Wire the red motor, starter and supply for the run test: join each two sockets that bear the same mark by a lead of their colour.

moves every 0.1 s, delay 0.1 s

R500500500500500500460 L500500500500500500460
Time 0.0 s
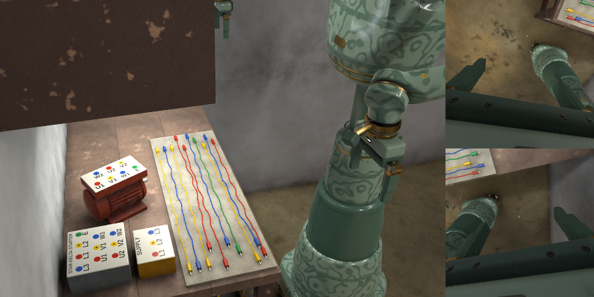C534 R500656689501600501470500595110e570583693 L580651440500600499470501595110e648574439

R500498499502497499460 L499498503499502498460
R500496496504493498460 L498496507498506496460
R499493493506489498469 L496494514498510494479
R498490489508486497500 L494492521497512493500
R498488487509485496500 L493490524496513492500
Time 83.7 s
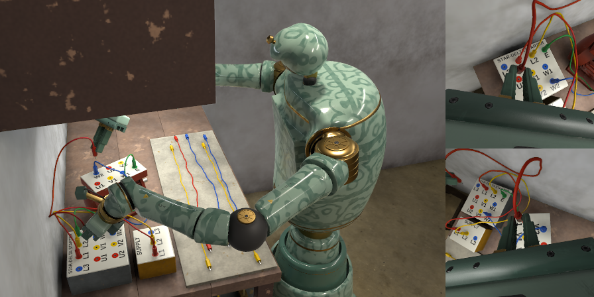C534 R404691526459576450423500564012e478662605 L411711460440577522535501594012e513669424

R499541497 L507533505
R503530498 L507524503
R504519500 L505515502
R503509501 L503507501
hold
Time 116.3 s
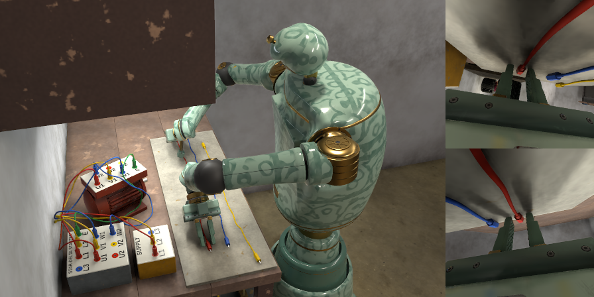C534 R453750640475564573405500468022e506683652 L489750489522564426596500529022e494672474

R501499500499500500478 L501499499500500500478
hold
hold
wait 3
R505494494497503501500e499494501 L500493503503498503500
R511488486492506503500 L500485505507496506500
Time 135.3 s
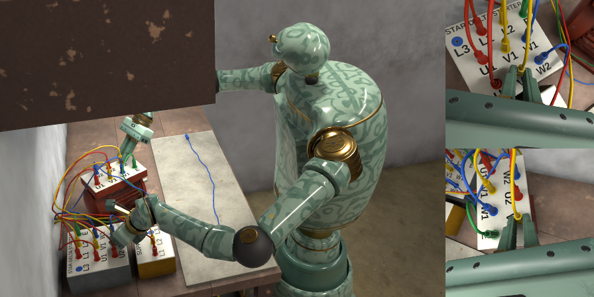C534 R417715552452575454430500572012e490682632 L422732476441576527543501590012e516684425

R501497501 L501498500
hold
hold
R501499500
hold
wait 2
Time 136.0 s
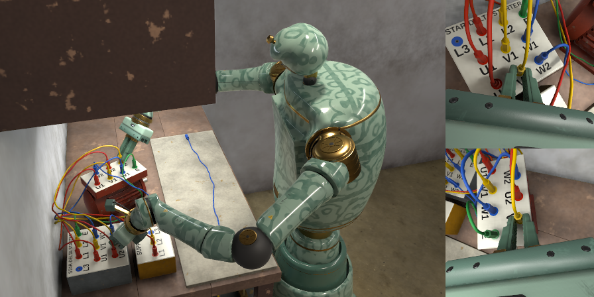C534 R417715552453575454430500571012e490682632 L422732476442577527543501590012e516683424

R501499501500500500510 L501498500500500500510
hold
L501498500
hold
R502497501 L501497500
R504490503 L504490499
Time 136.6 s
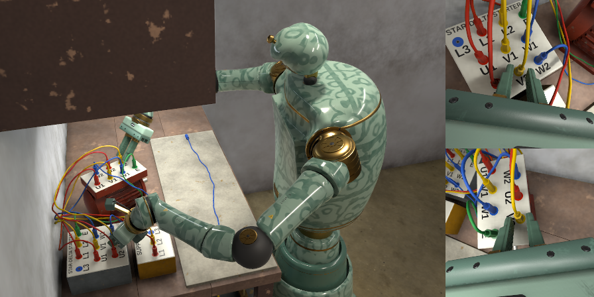C534 R417714552453576454430500571022e490682632 L422731476442577527543501590022e516683424

R508482508 L507479497
R513476515 L511467496
R516474521501499499500 L515459495499501499500
R518478526506497498500 L517458495496503496500
R520483530510495497500 L518459495492505493500
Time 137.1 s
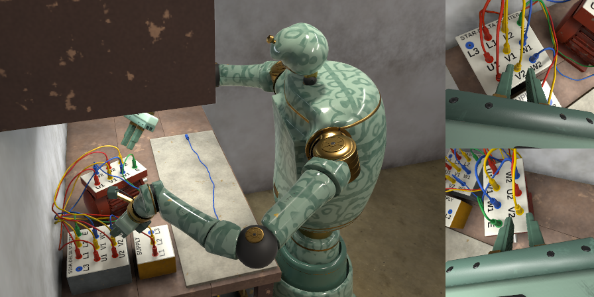C534 R422705559454576454429500571022e493677639 L427718474442577527543501590022e519677419

R520489533513493496500 L521459495489506491500
R519494534515492496500 L524460497488506490500
R519498535516491496500 L527463498487507489500
R519502536517491495500 L531466499487507489500
R519505536517492495500 L536470502487507489500
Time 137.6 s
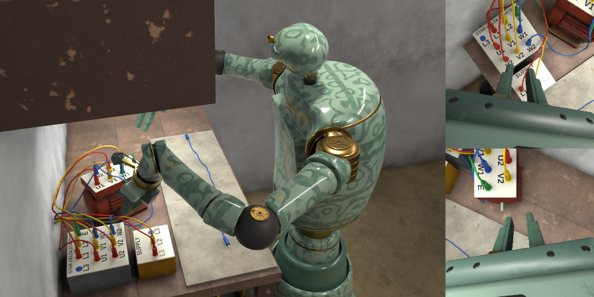C534 R432699576463588469421488560022e498668648 L439696472457589516553510584022e517660418

R518507535516492495500 L540478505487507489500
R517509536516492495500 L543486507487507489500
R516510535516492495500 L543495510488507489500
R516512535517492495500 L544503512487507488500
R516513534517492496500 L542511513487506488500
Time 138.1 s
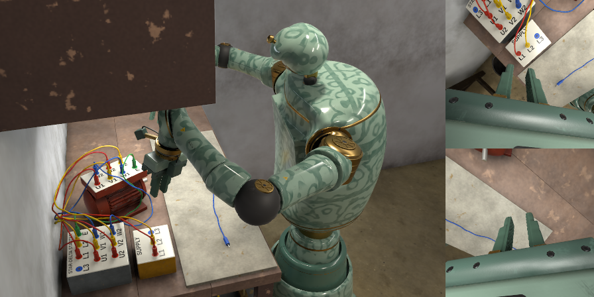C534 R442703596475596492412480542022e503664653 L460686475476597499566517573022e517646420

R516515533516492496500 L540517514487506489500
R515516533516492495500 L538521514488507489500
R514516533516492495500 L535525514488507489500
R514517532516492496500 L532528514487507489500
R515518532516492496500 L530530514487507489500
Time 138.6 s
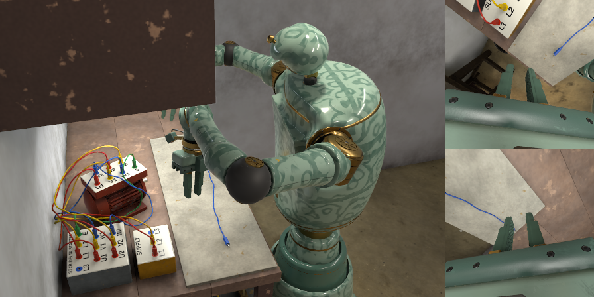C534 R450711614482597518405478521022e508665658 L481696483494597477578519560022e512638429

R514519531517493495500 L528532514488506489500
R513520530517493495500 L525534512488506489500
R513522528516492496500 L522536511488507490500
R513523528516492496500 L520537511489507490500e480523536
R512524527516492496500 L518538510489506490500e482529537
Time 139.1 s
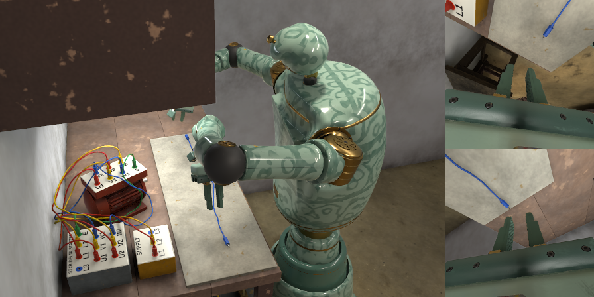C534 R458722631485588544401483500022e513668661 L495714490508588454588515544022e500642448

R511525524516492496500 L515540508488506490500e485532538
R510527522515492496500 L512539507488507490500
R509526517515493496500 L509535505489507490500
R507523511515493496500 L506531503489506491500
R503516505512494497500 L502521502491505493500
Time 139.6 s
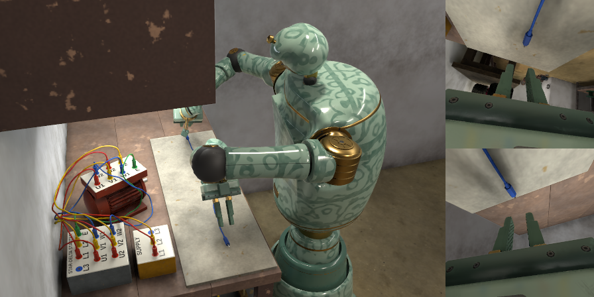C534 R464737644483573566402494482022e515674661 L503736494517573434595505530022e493659469

R502510502509496498500 L501512501494504495500
R501504500504498499500 L501504500498502497500
hold
hold
R501499499500500500500
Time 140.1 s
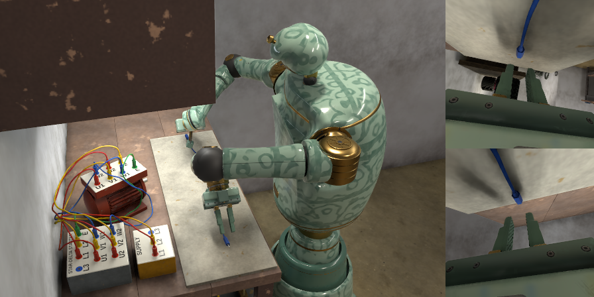C534 R464742645481564574403500475022e513678659 L504742495519564426597500525022e493665477

hold
hold
R499507497500498500500 L498507499500496501500
R498514494500496500500 L496513498499493501500
R499516495500497500500 L497515498500495500500
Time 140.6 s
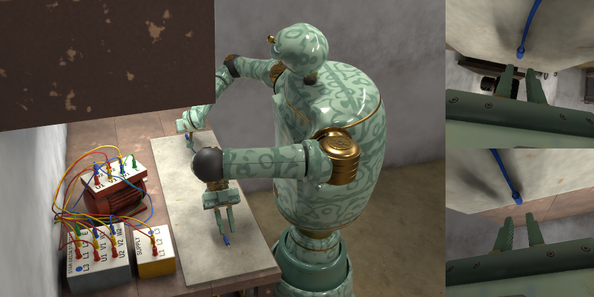C534 R464743644480564574403500474022e513678658 L503743495521565426596500527022e493666476

R500513498 L499513499500498500500e501515497
R501509500 L500509500
R501506500 L501506500
hold
hold
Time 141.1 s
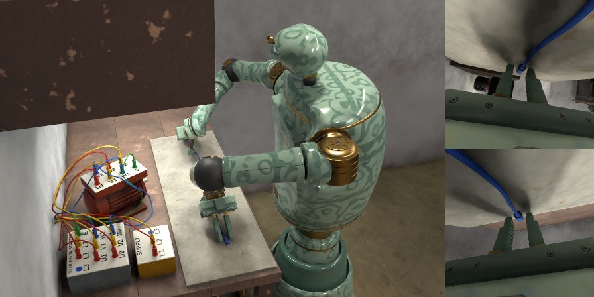C534 R464750643478564574404500471022e511682657 L502750494524564427595500532022e493672476

R500499500500499500478 L501500500501500500478
hold
L500499500500500500500
hold
hold
L501500500
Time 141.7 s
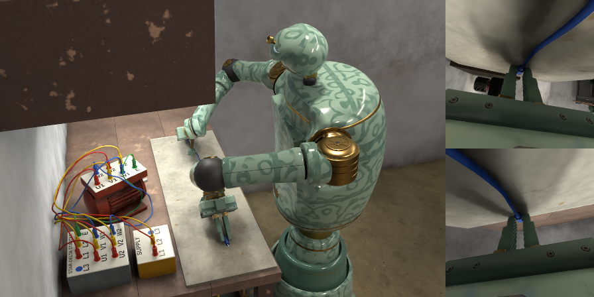C534 R464750643478564573404500470012e512682657 L502750494524564427595500532012e493672476

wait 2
R502494493496503502500 L497492501503498503500
R503486484491507505500 L493484502506496506500
R503477473489509506500 L487474502508495508500
R502471464487510506500e489486495 L481467502510494510500
R500468461486511507500 L478464500511494510500
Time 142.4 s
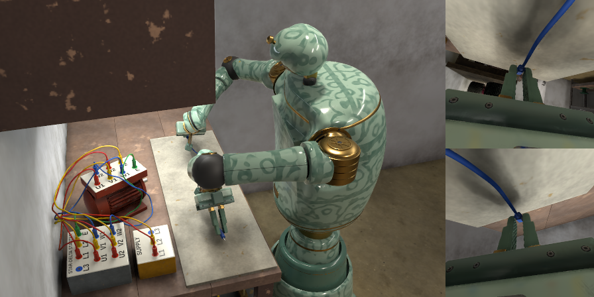C534 R465742635480572566402490481012e511679657 L498741495521573436592506538012e493665470

R500467460486511507500 L476464497510494510500
R499469459486511506500 L475466495510494510500e507478470
R497469459486511506500 L474467494510493510500e509483469
R497469458486511507500 L473468493510493510500
R497469458486511507500 L472469492510494510500
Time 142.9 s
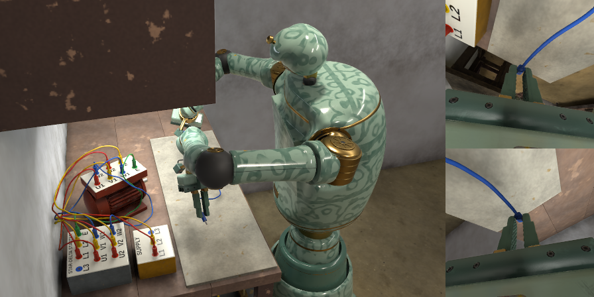C534 R464725613481585549403475506012e503671652 L484722493513588454585514551012e496651454

R496470458486511507500 L470470491511494511500
R495472458486510507500 L470472490511494510500
R494472457486510507500 L469472490510494510500
R494474457486510506500 L469474490510494511500
R494475456485511507500 L468475489510493511500
